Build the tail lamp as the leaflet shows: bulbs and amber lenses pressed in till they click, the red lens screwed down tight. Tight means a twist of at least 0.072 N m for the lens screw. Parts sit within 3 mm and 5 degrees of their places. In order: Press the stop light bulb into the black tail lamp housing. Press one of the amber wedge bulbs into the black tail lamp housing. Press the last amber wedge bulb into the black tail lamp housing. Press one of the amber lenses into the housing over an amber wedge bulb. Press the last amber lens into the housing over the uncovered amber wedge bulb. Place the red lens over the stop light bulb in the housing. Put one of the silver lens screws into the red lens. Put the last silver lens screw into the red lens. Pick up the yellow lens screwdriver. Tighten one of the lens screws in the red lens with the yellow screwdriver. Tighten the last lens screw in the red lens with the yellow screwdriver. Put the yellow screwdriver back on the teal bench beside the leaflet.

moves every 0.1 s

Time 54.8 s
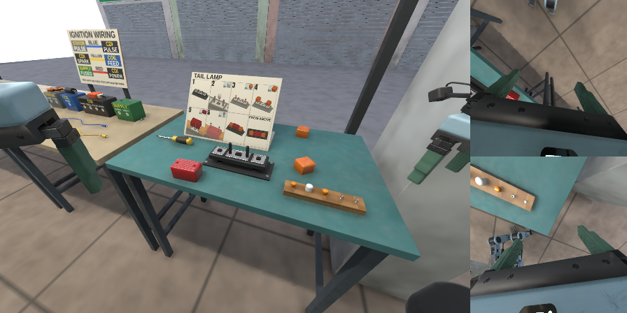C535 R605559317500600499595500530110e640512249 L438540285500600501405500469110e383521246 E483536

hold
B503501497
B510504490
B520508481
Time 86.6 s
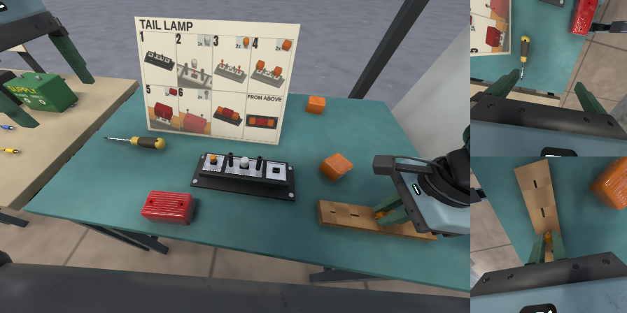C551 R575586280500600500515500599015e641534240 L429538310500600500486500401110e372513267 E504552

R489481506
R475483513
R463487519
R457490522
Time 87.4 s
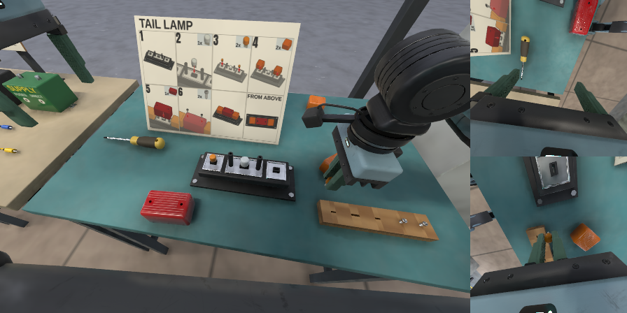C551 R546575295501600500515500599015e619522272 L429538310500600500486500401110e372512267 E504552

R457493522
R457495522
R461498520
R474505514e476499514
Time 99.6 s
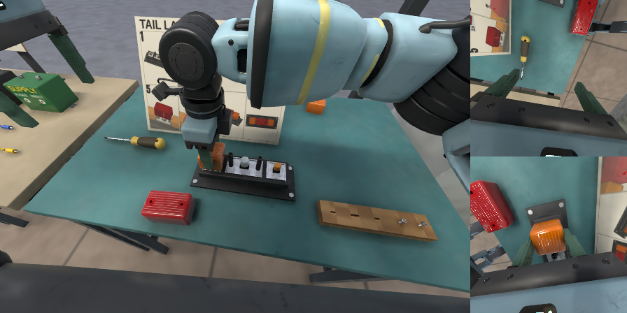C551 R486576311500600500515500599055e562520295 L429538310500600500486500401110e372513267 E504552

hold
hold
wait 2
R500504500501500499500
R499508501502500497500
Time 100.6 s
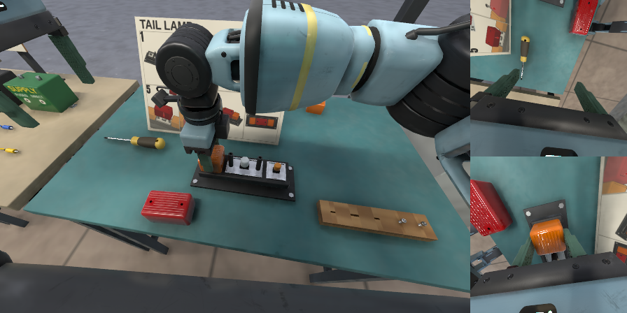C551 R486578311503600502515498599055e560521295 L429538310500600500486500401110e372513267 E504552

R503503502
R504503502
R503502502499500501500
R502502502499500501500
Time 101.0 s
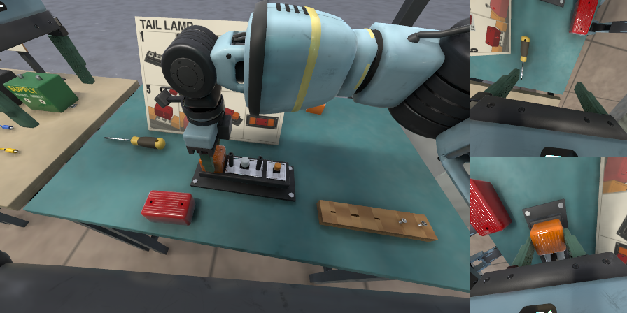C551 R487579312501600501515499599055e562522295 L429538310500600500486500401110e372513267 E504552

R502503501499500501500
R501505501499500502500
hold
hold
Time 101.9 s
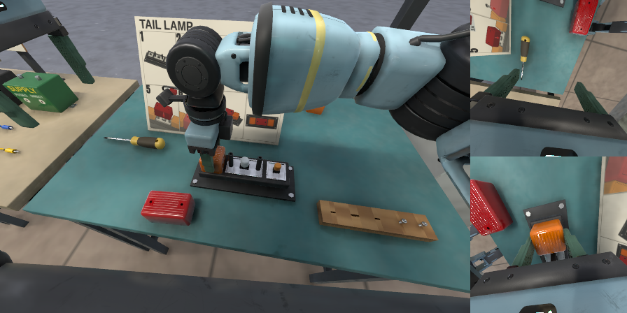C551 R486579311499600500515500599055e563523295 L429538310500600500486500401110e372513267 E504552

hold
R500498500499500500514
R500497500499500500513
R501487499e500490498
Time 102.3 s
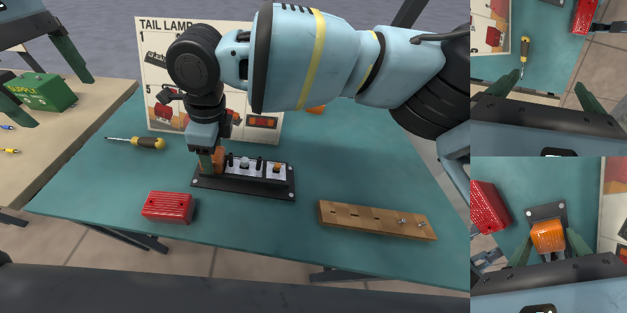C551 R486578311499600499515501599068e562523295 L429538310500600500486500401110e372512267 E504552

R503476500500499500500
R516470506501495499500
R531473511502489498506
R543483515502485497500
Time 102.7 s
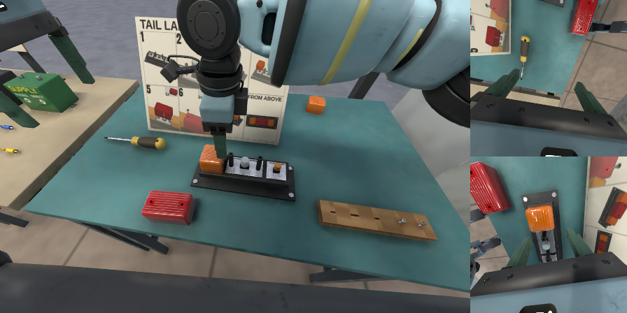C551 R496566315501600501503499600074e568517294 L429538310500600500486500401110e372513267 E504552

R550495517502483496508e536496494
R552500518503482495500
R551500519503482496503
R551500519502482496500
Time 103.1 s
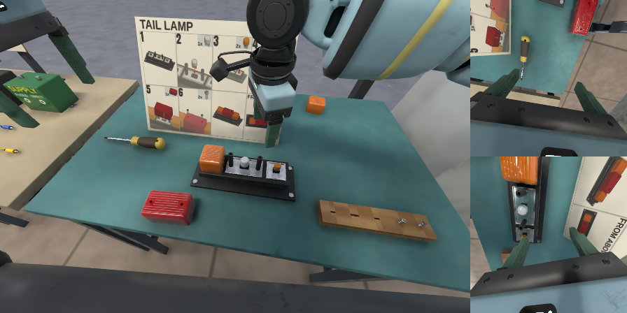C551 R518566323506600506476496597080e584517291 L429538310500600500486500401110e372513267 E504552

R552500519503482495504
R550500521503482495500e531500487
R547500523502482496500
R543499528503482496500
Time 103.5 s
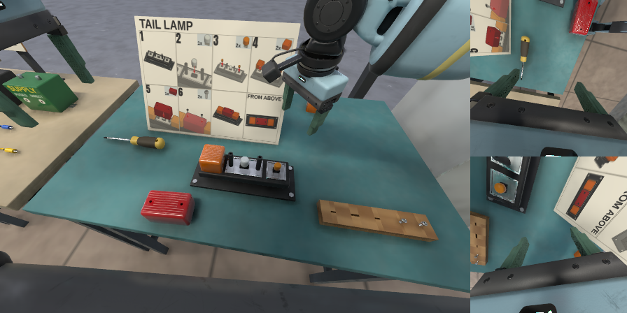C551 R537565331509599511453495588084e598518285 L429538310500600500486500401110e372512267 E504552

R539500533503482496500
R534500538503482496500
R530500543503482495504e498503502
R527500547503482495500e491500505
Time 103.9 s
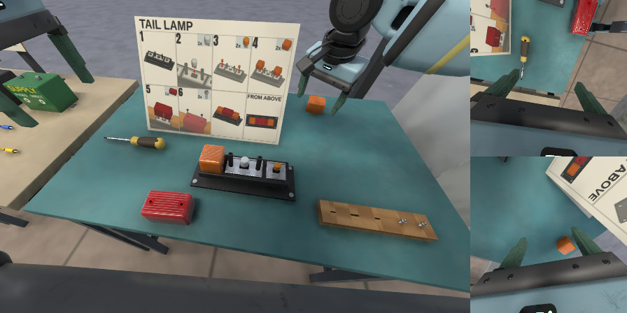C551 R553566348511598518430495572088e602520284 L429538310500600500486500401110e372512267 E504552

R524500549503482496497
R524500550503482496500
R523500549503482496500
R520501544503483497500
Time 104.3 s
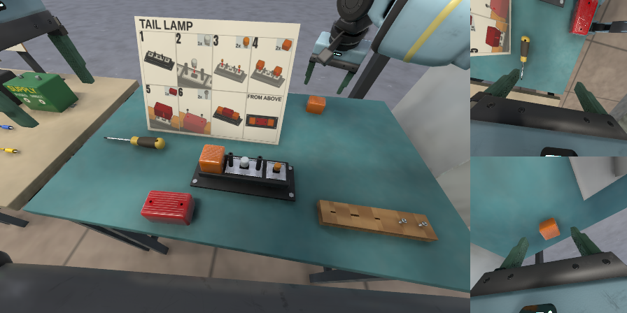C551 R565566372511596524412498547085e594522289 L429538310500600500486500401110e372512267 E504552

R517502539503485497500
R515507534503488497500
R510519525503491498500
R505527515502495499500
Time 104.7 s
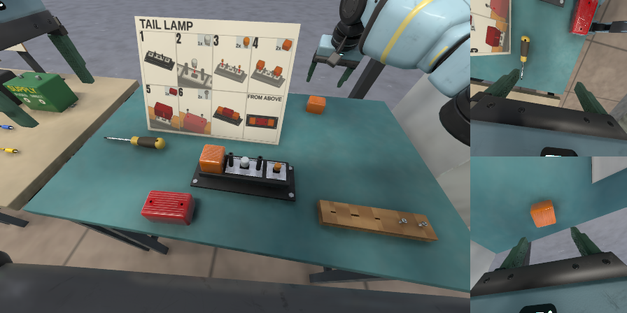C551 R571569384509595528405500533085e582526293 L429538310500600500486500401110e372512267 E504552

R502526507501498499500
R500519502
R499509500
hold
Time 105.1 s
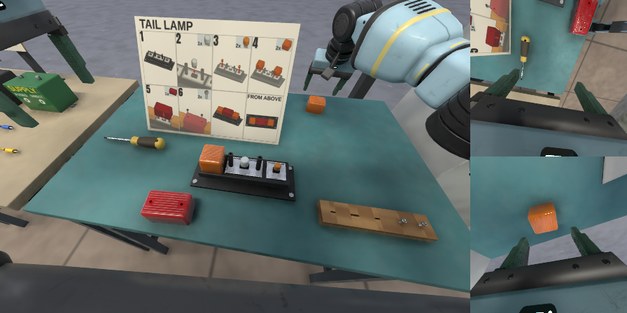C551 R571578385510595529405500531085e582531294 L429538310500600500486500401110e372512267 E504552

hold
hold
hold
R502505495e511499498
R503509492500500501500e519499494
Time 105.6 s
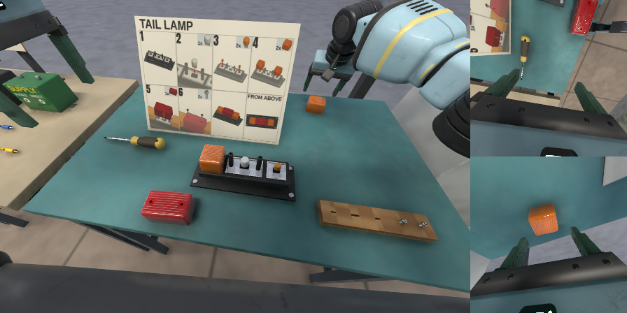C551 R572579384510595529405500531085e584531293 L429538310500600500486500401110e372512267 E504552

R503511494
R501512498
R500517500
R499519500500500500482
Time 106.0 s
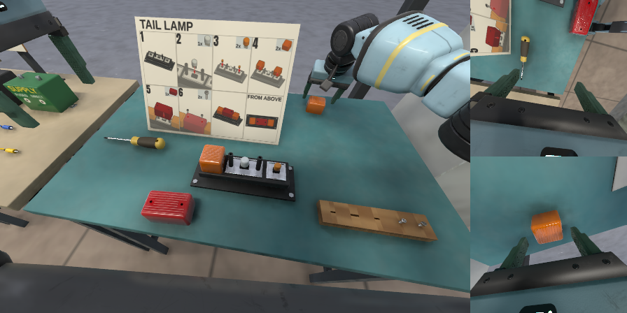C551 R572586383509595529405500531083e588533292 L429538310500600500486500401110e372513267 E504552

R499517500
R500512500
R500506500
hold
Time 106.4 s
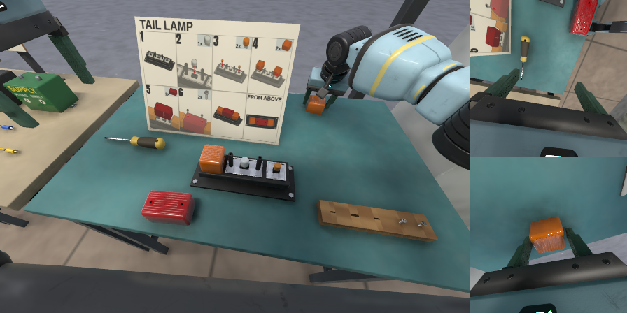C551 R572590383509595529405499531067e588536292 L429538310500600500486500401110e372513267 E504552

hold
R501500500500500500496
hold
R500500500500500500486
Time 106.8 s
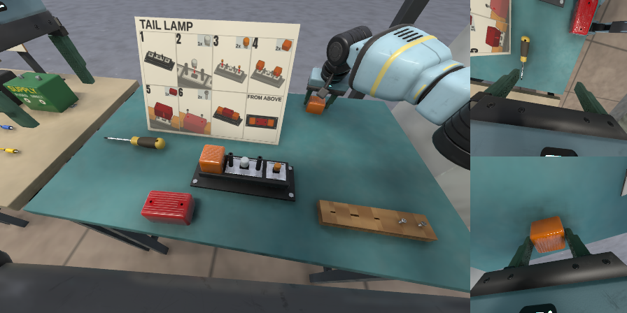C551 R572590383509595529405499531057e588536292 L429538310500600500486500401110e372513267 E504552

hold
R500501500
hold
R500501500500500500492
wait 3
R500495500
R500489500
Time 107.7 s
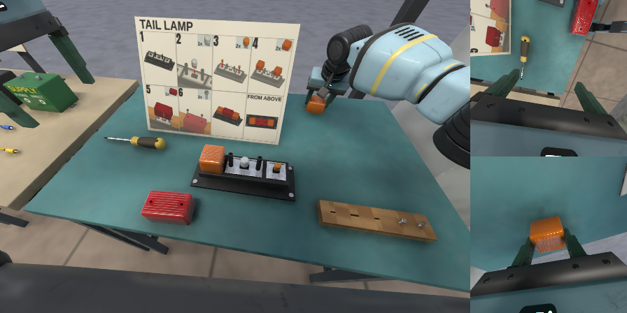C551 R572590383509595529405500531055e588536292 L429538310500600500486500401110e372513267 E504552

R500480500
R500472500
R500460500
R498454498500501500500
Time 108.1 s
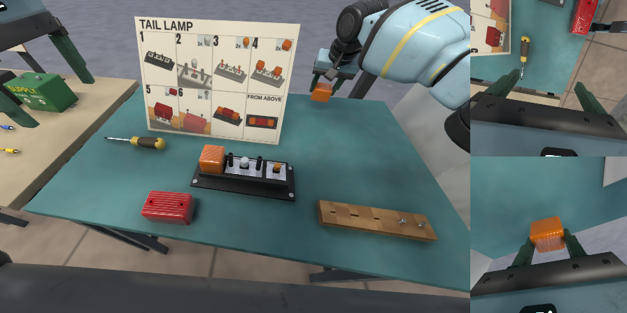C551 R572574383509595530405499531055e587530292 L429538310500600500486500401110e372513267 E504552

R492457488500506500500e502475496
R486466476499513500500e512477491
R480480465499518500500e517483491
R475494459499522500500e517489490
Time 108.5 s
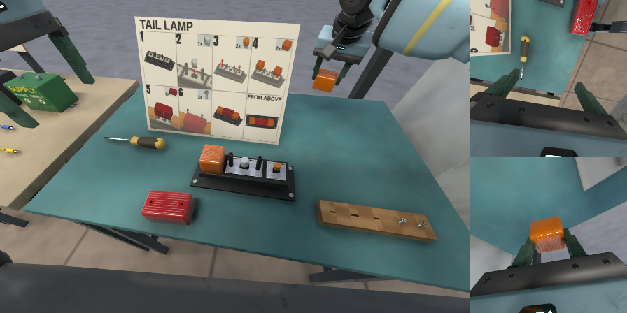C551 R565562371515595527414499551055e591521289 L429538310500600500486500401110e372513267 E504552

R473500456500524500500e513493493
R472501454499524500500e507493495
R472501454499524500500e503493496
R472501454499524500500e498494499
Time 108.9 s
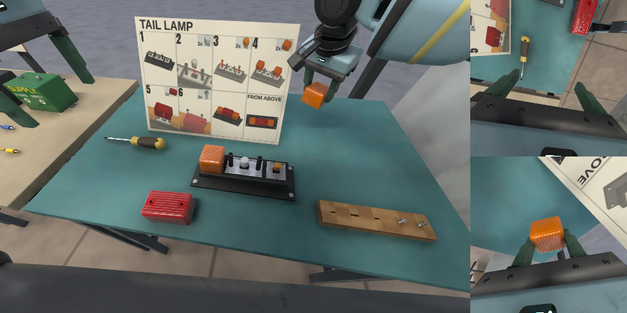C551 R555562354523595521434499575055e595517287 L429538310500600500486500401110e372513267 E504552

R472501455499524501500e495495501
R471501454499524501500e492492501
R470501454499523500500e487483500
R471501454498524500500e486484500
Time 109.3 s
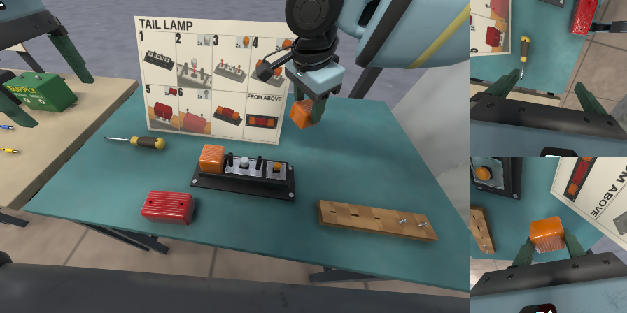C551 R541562332530595511468499595055e592512286 L429538310500600500486500401110e372513267 E504552

R471500454498524501500e484483500
R471502454499524501500e483482499
R471504455499523500500e483486500
R473509458499522500500e484495503
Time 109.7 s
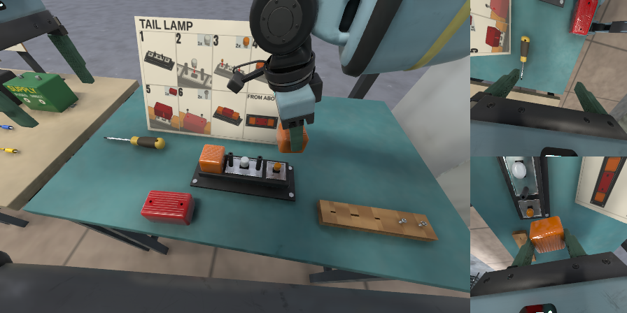C551 R529563312532595500503499600055e585505286 L429538310500600500486500401110e372512267 E504552

R480518471499515501500e489503505
R489527485499508501500
R496527494
R499521498
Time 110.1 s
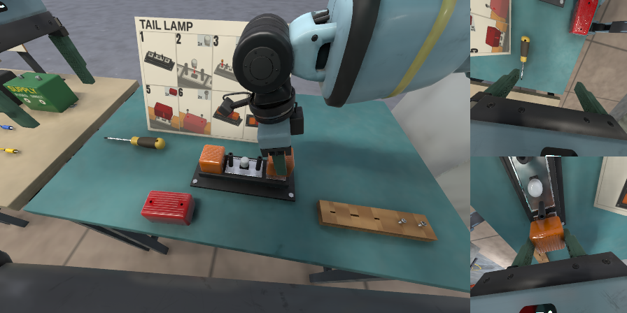C551 R525574306531595495514500599055e582509288 L429538310500600500486500401110e372513267 E504552

R499511500
hold
hold
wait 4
R500503499502501498500
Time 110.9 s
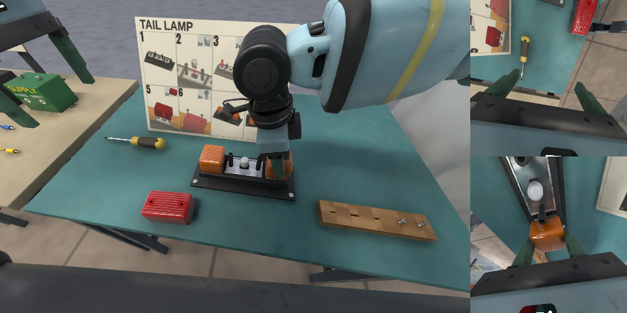C551 R525576306531595496514500599055e582510289 L429538310500600500486500401110e372513267 E504552

R500507498503501496500
R499507499502500496500
R500505500
R501503501500500500500
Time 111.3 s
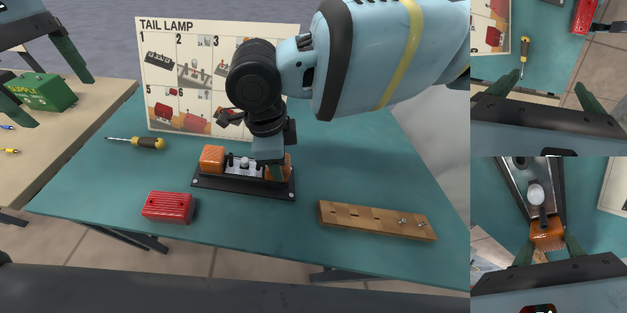C551 R525578305535594498515496599055e580511290 L429538310500600500486500401110e372513267 E504552

R502501501
R503502502
R503502502
R503502501499500501500
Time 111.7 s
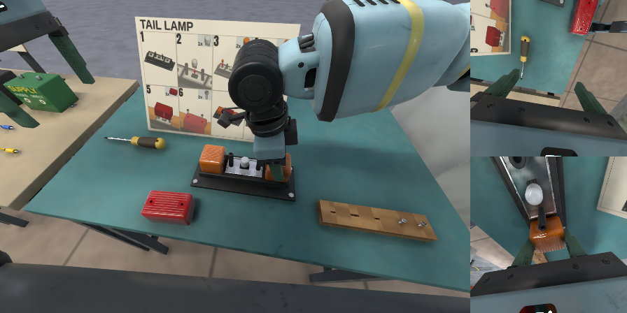C551 R525578306534594498515497599055e581511290 L429538310500600500486500401110e372513267 E504552

R503502501499500502500
R502504501499500502500
R502505500499500501500
R501505500499500500500
